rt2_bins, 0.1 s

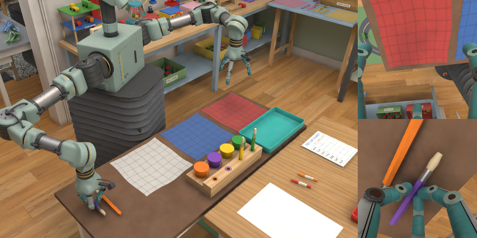R 242 -578 23, 0 0 -100, -38 -92 0, 7, tips 0 -18 146, 5 6 144, -6 6 143. L 517 231 204, 0 0 -100, 0 -100 0, 142, tips 0 82 147, 71 -41 147, -71 -41 147. Base. Camera 870 -1228 1009, -32 74 -59, 92 39 -1

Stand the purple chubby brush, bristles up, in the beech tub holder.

0 128 128 130 128 128 128 255 128 128 128 128 128 128 128 128 128 128 128 128 128 128 128 0 128 128 128 128 128 128 128 128 128 128 128 128
